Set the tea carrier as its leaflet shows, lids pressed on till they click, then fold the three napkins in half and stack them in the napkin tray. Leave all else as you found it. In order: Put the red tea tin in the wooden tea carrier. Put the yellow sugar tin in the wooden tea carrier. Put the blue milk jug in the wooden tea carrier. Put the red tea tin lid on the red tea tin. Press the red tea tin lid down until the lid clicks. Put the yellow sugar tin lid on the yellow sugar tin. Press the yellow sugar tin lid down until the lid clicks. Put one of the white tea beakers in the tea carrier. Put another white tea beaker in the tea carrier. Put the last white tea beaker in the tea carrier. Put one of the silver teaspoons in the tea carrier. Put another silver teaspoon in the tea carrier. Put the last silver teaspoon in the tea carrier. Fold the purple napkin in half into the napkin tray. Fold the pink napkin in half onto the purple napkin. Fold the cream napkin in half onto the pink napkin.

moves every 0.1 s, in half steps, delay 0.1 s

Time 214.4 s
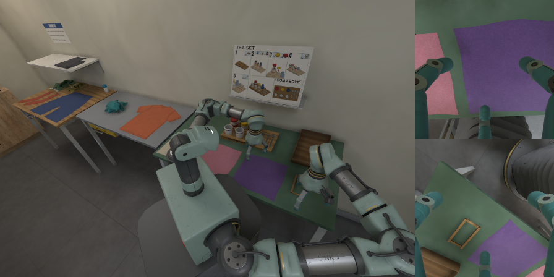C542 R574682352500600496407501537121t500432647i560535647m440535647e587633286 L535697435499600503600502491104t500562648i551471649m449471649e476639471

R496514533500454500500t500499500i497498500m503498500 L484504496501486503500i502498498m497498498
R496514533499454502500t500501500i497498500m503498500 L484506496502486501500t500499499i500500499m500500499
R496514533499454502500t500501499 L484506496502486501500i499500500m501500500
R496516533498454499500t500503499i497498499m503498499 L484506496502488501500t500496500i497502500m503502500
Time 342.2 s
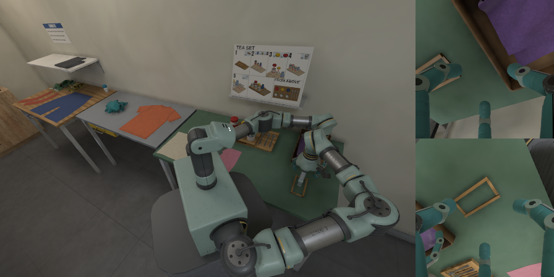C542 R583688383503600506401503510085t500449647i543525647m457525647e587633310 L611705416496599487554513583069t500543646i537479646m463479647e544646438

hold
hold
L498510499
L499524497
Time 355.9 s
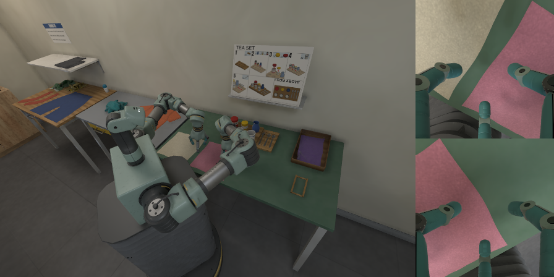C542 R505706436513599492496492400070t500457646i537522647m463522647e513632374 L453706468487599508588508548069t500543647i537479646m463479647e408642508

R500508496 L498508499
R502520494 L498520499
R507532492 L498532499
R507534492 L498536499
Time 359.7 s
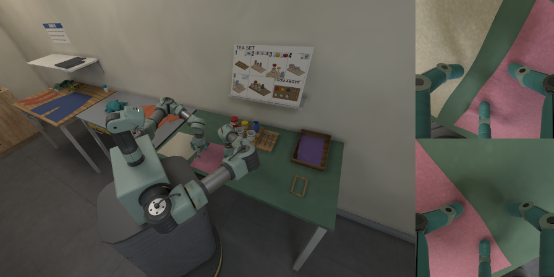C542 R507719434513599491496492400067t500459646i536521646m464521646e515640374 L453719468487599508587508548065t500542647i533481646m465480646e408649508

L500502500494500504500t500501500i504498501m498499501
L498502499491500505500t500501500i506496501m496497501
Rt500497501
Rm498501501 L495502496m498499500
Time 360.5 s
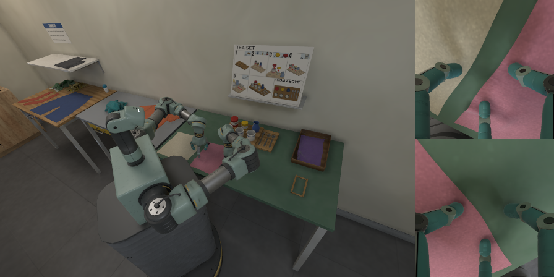C542 R507719435513599492496492400058t500461646i530518646m468519646e515640374 L453719468486599505587510548070t500544646i536479647m464479647e407650508

Rt500505499 L489504479
Rt500493501i511506502m490506502 L488504476t500497500
Rt500491501 L488504476t500495500
Rt500490502 L487504478
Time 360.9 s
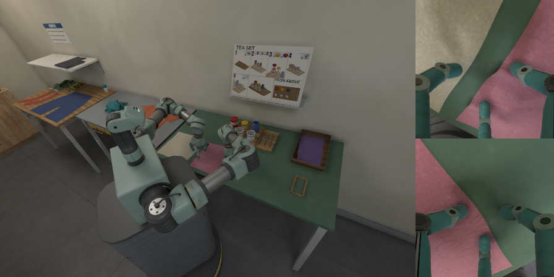C542 R507719435513599492496492400053t500464645i530517645m471517645e515640374 L452718465486599505587510548071t500546647i536479647m464479647e408650508

Rt500491502m494504501 L486504480t500494500
Rm494503501 L488504480t500493500
Rt500493501m495503501 L489504483t500495499i495503499m505503499
Rt500493501m495503501 Lt500491498i489507497m511507497
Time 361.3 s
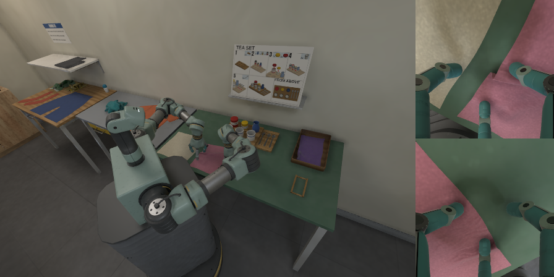C542 R507719434513599492496492400065t500460646i536520646m466520646e515640373 L450718462486599505587510548070t500545647i536479647m464479647e409651508

Lt500488498i486508497m514508497
Rt500493501m495503501 L495504496t500491499i492505499m508505499
Lt500503501i510494502m490494502
Lt500507501
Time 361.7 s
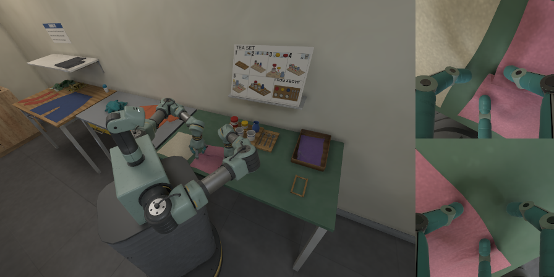C542 R507719434513599492496492400065t500459646i536520646m465520646e515640373 L450719462485599505587511548046t500537645i525486644m476486644e409651508

Rt500493501m495503501 Lt500507502
Rm495503501 Lt500507501
Lt500507502
Rm495503501 Lt500507501
Lt500508502
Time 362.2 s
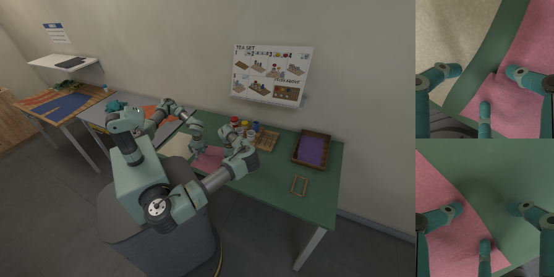C542 R507719434513599492496492400067t500458647i536520646m464521647e515640374 L450719461485599504587511547068t500540646i537479646m463479646e409651508

hold
Lt500509502
hold
Lt500510501
Rt500494501 Lt500505501i498501500m502501500
L502504501t500498500i495503499m505503499
L504504501499500504500t500488497i485509496m515509496
L506504502t500475492i470517488m530517488
L504502501t500466486i463522479m538521479
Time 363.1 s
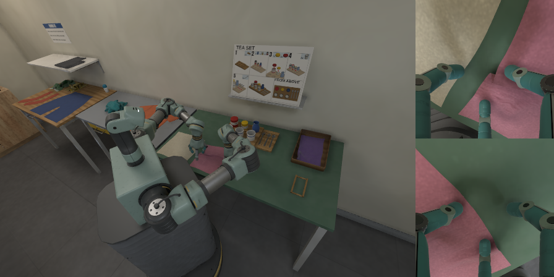C542 R507719434513599492496492400067t500459647i536520646m464521647e515640374 L450719462485599504587511547057t500537646i531482645m469482645e410651508

Rm495502501 L506500500497500501500t500475490i473516485m527516485
L506498500t500490497i489506496m511506496
L506498500t500499502i498499502m502501501
Rt500494500 L506498500499500502500t500507505i507493508m493496507
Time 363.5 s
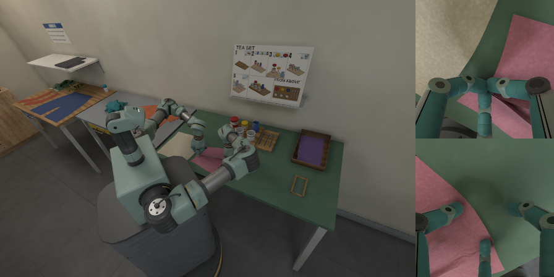C542 R507719434513599492496492400067t500459647i536520646m464521647e515640374 L451720462484599503587513547000t500510638i505499635m495497635e410651508

L506498500t500516506i519487510m482489510
L506498500499500502500t500525508i517488509
L504498501t500544504i512493505m487493506
Rt500498501m495501501 L506500502498500499500i502499502m497499502
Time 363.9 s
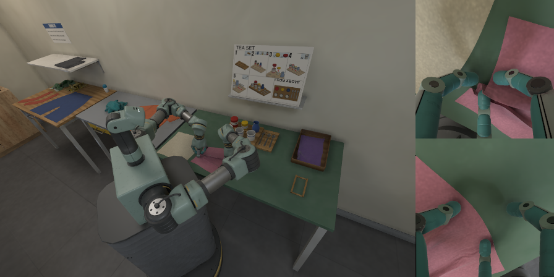C542 R507719434513599491496492400069t500455647i536520646m464521647e515640374 L452719463483598502587514547028t500523644i519489645m482489645e411651508

Rt500500501 L509502504t500531502
L511508504t500519501i496502500m503502500
Rt500502500 L511508504497500501500t500510501
Rt500503499 L511508504t500502501i496502500m504502500
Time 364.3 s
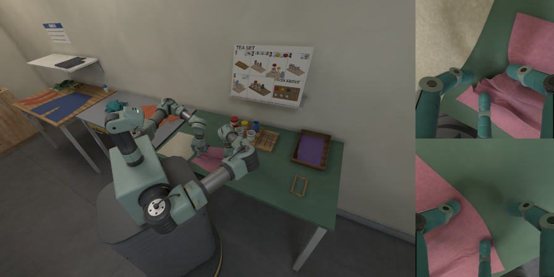C542 R507718434513599492496492400070t500455647i536520646m464521647e515640374 L452718463483599502587514547044t500541645i521488647m479488647e410651508

Rm496500500 L511508504t500495502m503502500
R499504497t500503499 L508506501499500504500t500492502
Rt500502500 L503506497t500492502
Rm497499501 L497506492t500492502
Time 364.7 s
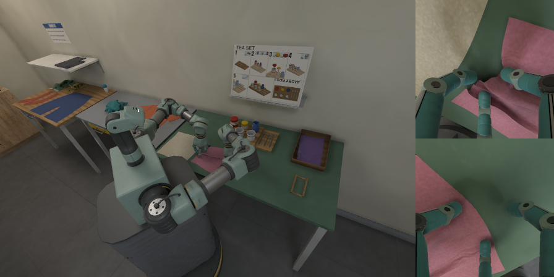C542 R507719434513599491496492400069t500457646i536520646m463522646e515640374 L455719464483599501587514547032t500531645i518490647m482490646e411651508

L492506486t500491501
Rm497498501 L489506483t500491497i485509493m515509493
L488508482t500479489i470518480m530517480
Rt500502500 L489506485t500474485i465520472m535520472
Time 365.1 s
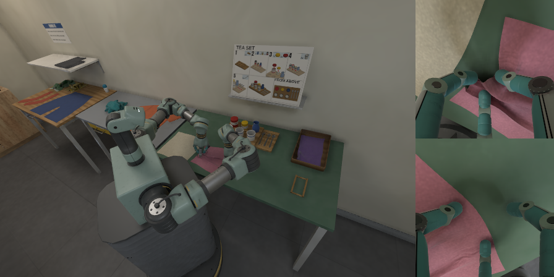C542 R507719435513599492497492400068t500458647i536520646m463522647e515640374 L455719463483599501587515547022t500523646i514492646m486492645e412651507

Rm498497500 L495500490t500484491i478512483m522512483
Lt500490496i483507490m516507490
Rt500502500 L498498495t500494498i487505493m512505494
Rm498497501 Lt500497499i491502496m508502496
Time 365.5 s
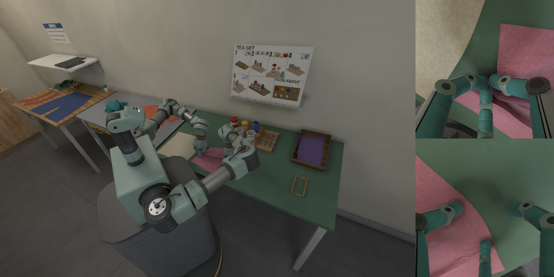C542 R507719435513599492496492400068t500458647i536520646m463522646e515640374 L454720461482598500587516547001t500515642i505500641m495500641e413652507

Rt500503500m498496501 Lt500500501i495500499m505500499
Rm499496501 Lt500502502i497498501m502499501
Lt500503502i499497502m501498502
Li500497502m500498502
Lm500498501
Lt500503502i500499501
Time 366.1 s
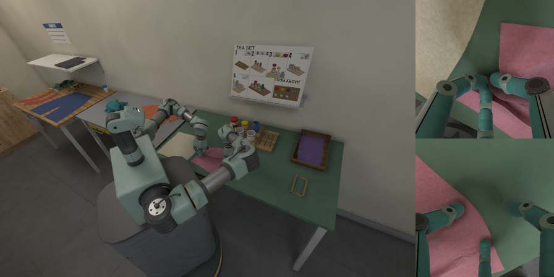C542 R507719434512599491496492400066t500460647i536520646m464521647e515640374 L454719461482598500587516547005t500517644i507497645m493497645e413652507

Rt500500501m499496500
Rt500500501 Lt500494498i489505493m512506493
Rt500499500 Lt500484492i476513482m524513482
Lt500474484i468517468m532518469
Li468516469m532517469
hold
L500500500
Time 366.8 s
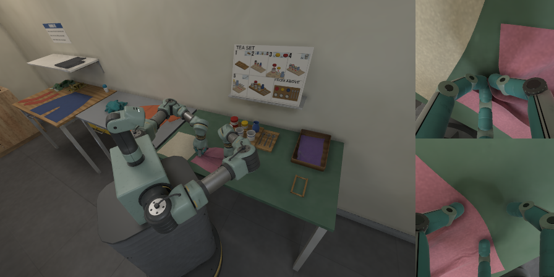C542 R507719434512599491496492400066t500460647i536520646m464520647e515640374 L454720461482598500587516547000t500514643i505499644m495498644e413652507

Rt500498500
hold
L500500500
Rt500498500
Rm500498500 L500498500
L500494500
Rm500498501 L500490500
L501484498501500498500
Rm500498501 L499480497503500497500
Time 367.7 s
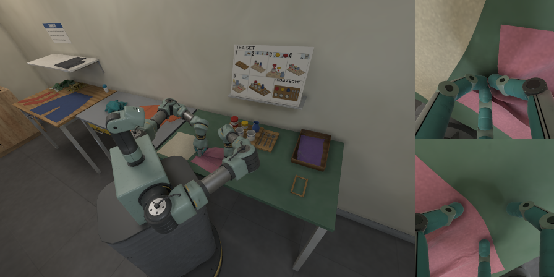C542 R507719434512599491496492400066t500459646i536520646m464520646e515640374 L454719462481598500587516547000t500514643i505499644m495498644e412651507

Rt500498501 L499474497
L499472497506500496500
L499470497508500497500
L499470497508500497500
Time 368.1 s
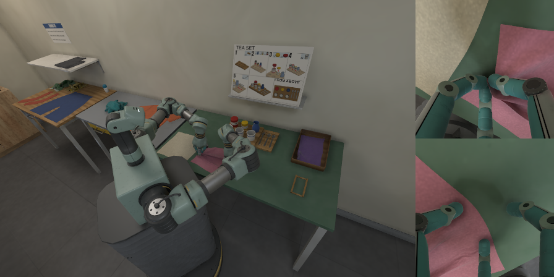C542 R507719434512599491496492400067t500459647i536520646m464520647e515640374 L454716461483599502587514547000t500514643i505499644m495498644e412649507

L499470497508500497500
Rm500499500 L499474497506500496500
L500478496506500496500
L499486497
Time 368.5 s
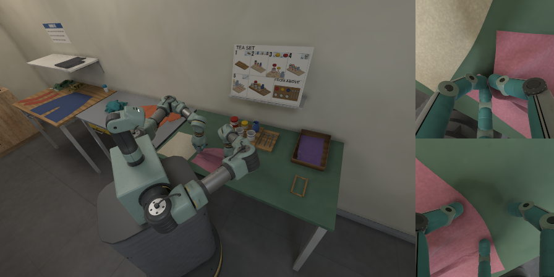C542 R507719434512599491496492400067t500459647i536520646m464520647e515640374 L454711462486599506587510548000t500514643i505499644m495498643e413646507

hold
hold
hold
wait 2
R501502498496500500500
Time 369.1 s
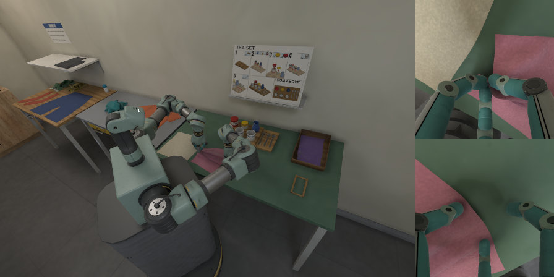C542 R507719434512599492496492400066t500459647i536520646m464521647e515640374 L454710462487599508587508548000t500514643i505499644m495498643e413645507

R500502500492500503500
R502500501490500505500
R501500498490500505500t500497500m500501500
hold
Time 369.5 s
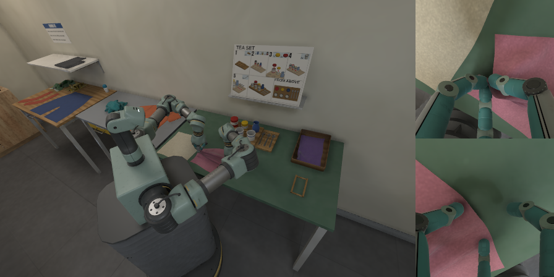C542 R507718435510599488497488401066t500460646i536520646m464519647e514640375 L454710462487599508587508548000t500514643i505499644m495498643e413645507

R497502492
R494502489
R491502484t500497501
R489502483
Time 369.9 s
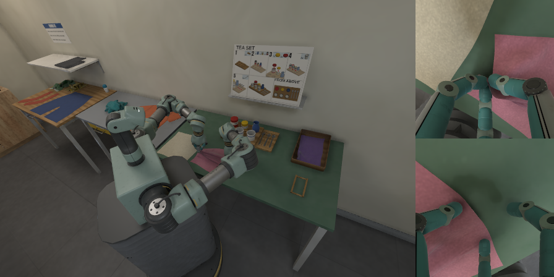C542 R507718434510599487497487401068t500457646i536520646m464520647e513640376 L454710462487599508587508548000t500514643i505499644m495498643e413645507

R486504480t500500501
R486504480t500502501 L499496497
R485504479t500504500
R486504480t500506500
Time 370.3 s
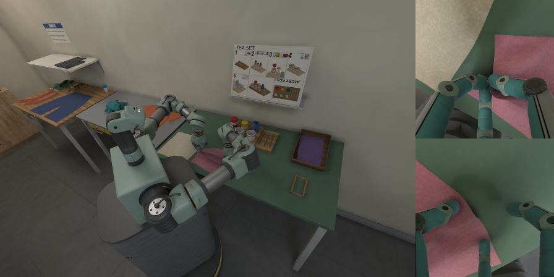C542 R506718432510599487496488401070t500453647i536520646m464520647e515639374 L454710462487599508587508548000t500514643i505499644m495498643e413645507

R486504480t500507500
R489504479t500507500
R488504480
R490504481t500506499
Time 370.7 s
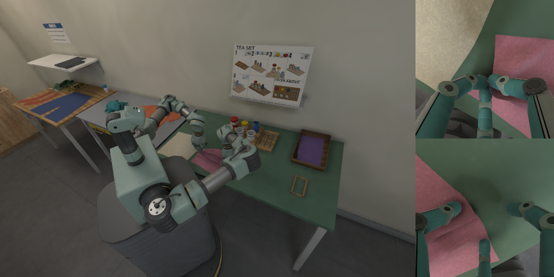C542 R504718430510599487496487401068t500456647i536520646m464520647e516639372 L454709462487599508587508548000t500514643i505499644m495498643e413645507

R491504484t500506499
hold
hold
hold
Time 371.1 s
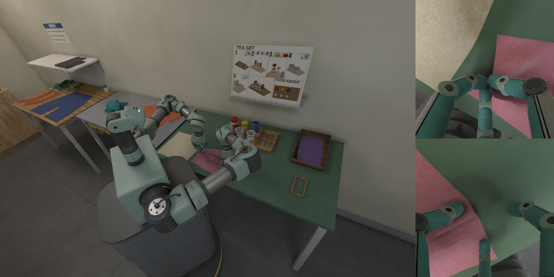C542 R503718428510599487497487401067t500459647i536520646m464520647e516639371 L454709462487599508587508548000t500514643i505499644m495498643e413645507

R500502496 L500502496
R501502498 L500508496
R503504503 L498516495
R507502509 L498520495
R512502513 L498524495
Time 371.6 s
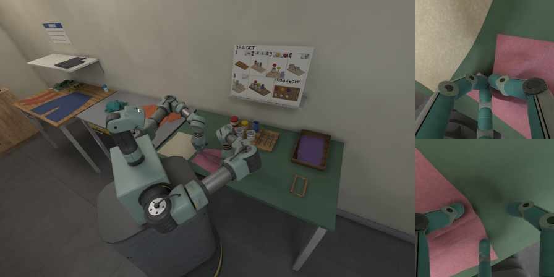C542 R503718429510599486497487401065t500461646i536520646m464520647e516639372 L454711461487599508587508548000t500514643i505499644m495498643e414646507

R515502517 L498524495
R516502519t500497501 L500524496
R515500521t500495501 L499520497i469516470m531517470
R514500520t500493501 L497512497t500483491i477511481m523512481
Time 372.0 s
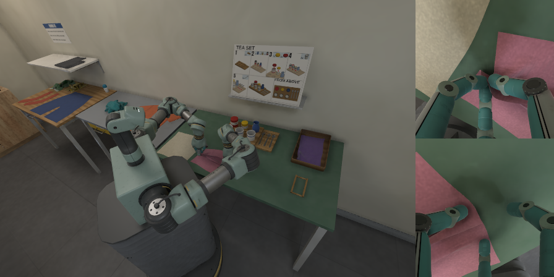C542 R506718432510599486497486401062t500466645i536520646m464520647e514639374 L453716461487599508587508548000t500514643i505499644m495498643e414649507

R512500518t500492502 L499502497t500495499i496501496m504501496
R509500514t500491502 L499490497t500507503i512491503m488492503
R507500509t500490502 L501480498t500506503i513491503m487492503
R504496506t500490502 L500474500t500510503i515490503m485491503
